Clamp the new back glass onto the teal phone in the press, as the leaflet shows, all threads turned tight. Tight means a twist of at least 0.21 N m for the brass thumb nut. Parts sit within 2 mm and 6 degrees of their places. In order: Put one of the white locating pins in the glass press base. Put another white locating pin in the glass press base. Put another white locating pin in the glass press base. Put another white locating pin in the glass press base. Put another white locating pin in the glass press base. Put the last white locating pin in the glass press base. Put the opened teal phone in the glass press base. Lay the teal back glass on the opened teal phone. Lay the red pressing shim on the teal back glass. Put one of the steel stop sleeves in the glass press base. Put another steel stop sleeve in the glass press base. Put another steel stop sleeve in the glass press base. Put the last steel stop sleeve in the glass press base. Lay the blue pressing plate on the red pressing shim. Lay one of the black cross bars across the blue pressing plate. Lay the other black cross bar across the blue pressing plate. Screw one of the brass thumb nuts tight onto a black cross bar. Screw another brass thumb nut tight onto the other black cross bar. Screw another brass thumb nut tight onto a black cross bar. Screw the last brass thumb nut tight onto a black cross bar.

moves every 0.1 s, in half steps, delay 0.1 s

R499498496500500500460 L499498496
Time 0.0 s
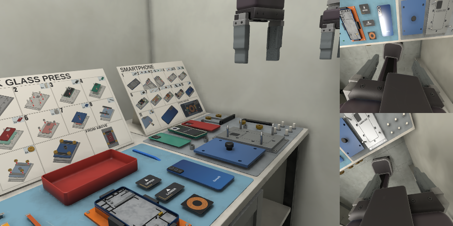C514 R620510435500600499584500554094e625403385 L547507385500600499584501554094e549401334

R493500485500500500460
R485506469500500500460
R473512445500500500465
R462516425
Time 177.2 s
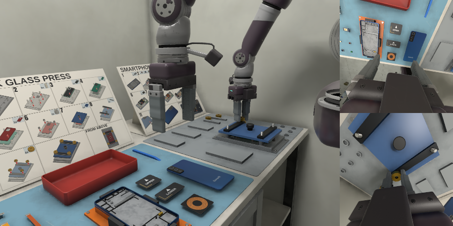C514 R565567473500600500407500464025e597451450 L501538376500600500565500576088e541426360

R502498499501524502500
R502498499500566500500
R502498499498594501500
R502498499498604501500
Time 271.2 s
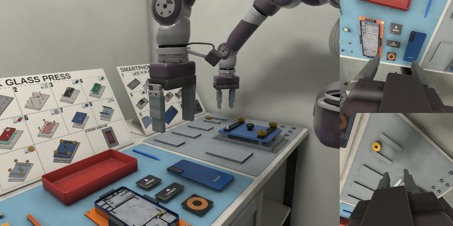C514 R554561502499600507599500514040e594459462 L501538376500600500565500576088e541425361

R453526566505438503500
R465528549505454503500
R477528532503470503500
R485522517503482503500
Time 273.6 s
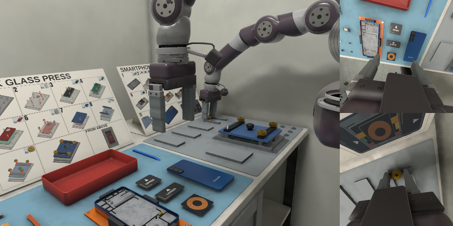C514 R541577519493599508577501563040e587484472 L501538376500600500565500576088e541425360

hold
hold
R502490499500498500500
R503476497500496500500
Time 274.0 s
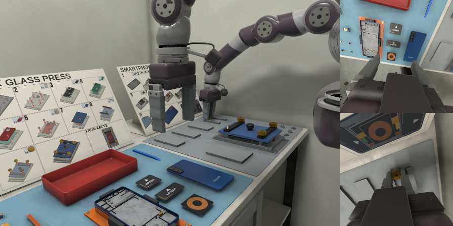C514 R541577519494599508577500563025e587484472 L501538376500600500565500576088e541425360

R504462486501480502500
R505456468500454500500
R504456451500432500500
R505464439499418498500
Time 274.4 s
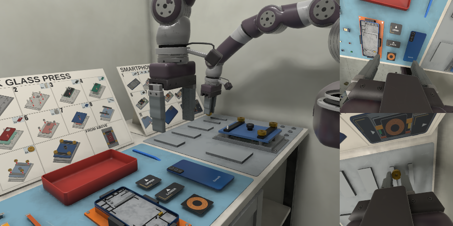C514 R541569515491599507560500580025e588476470 L501538376500600500565500576088e541425360

R507472435499410498500
R507478435499408498500
R507480435499408498500
R507482435500408500500
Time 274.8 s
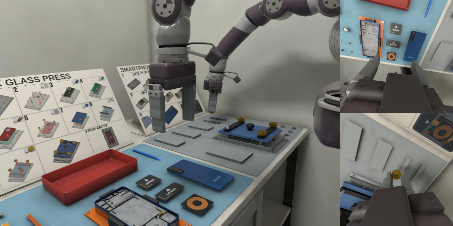C514 R542564501489599500499500600025e590466464 L501538376500600500565500576088e541425361

R508484434500408500500
R508486434500408500500
R508486437500408497500
R508488437500408497500
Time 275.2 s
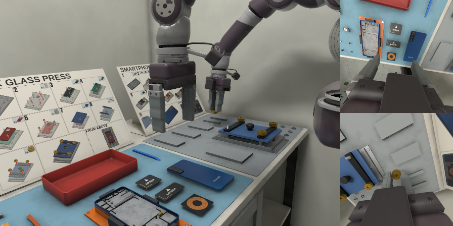C514 R543560488491599494436499577025e591459459 L501538376500600500565500576088e541425361

R509488436500408500500
R509488438500410500500
R509490438500410500500
R509490438500408500500
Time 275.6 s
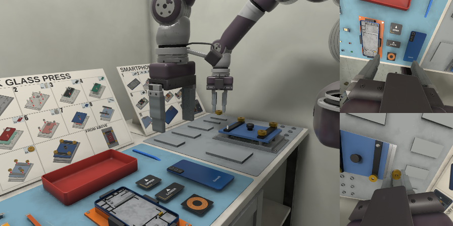C514 R544558475498600490402500519025e590455452 L501538376500600500565500576088e541425361

R510492440499408498500
R510492440499410498500
R510492446500418500500
R506492454500430500500
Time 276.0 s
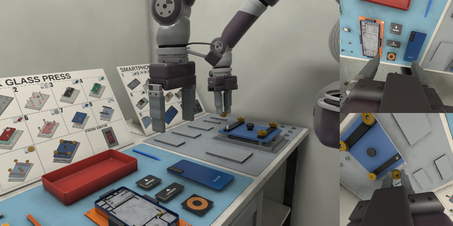C514 R546557462505599491412500453025e589452445 L500538376500600500565500576088e541426361

R507494464500444500500
R506496472500458500500
R505498481500470500500
R503498487500482500500
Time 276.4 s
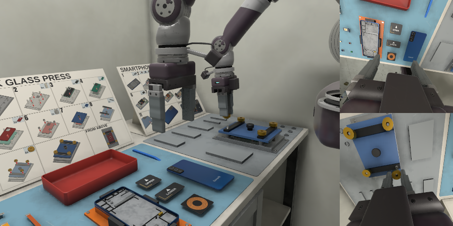C514 R547556455508599494436500423025e589450439 L501538376500600500565500576088e541426361

R502498493500490500500
hold
hold
hold
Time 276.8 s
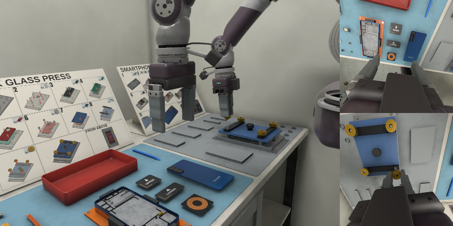C514 R547556453508599494442500419025e589450438 L500538376500600500565500576088e541426361

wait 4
R507508499
R510520502
R507524502
R504522502
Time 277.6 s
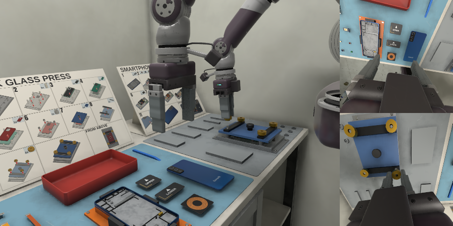C514 R548558453509599494442500419025e588451439 L501538376500600500565500576088e541426361

R504514499
R503506500
R502504499
R502504499
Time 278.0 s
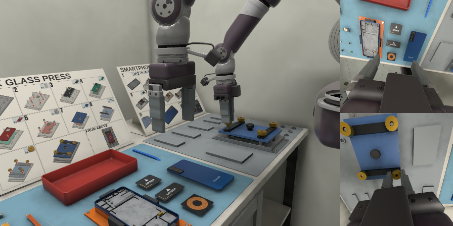C514 R548562454509599494442500419025e587453439 L500538376500600500565500576088e541426361

R503506500
R503506500
R503504500
R502502499
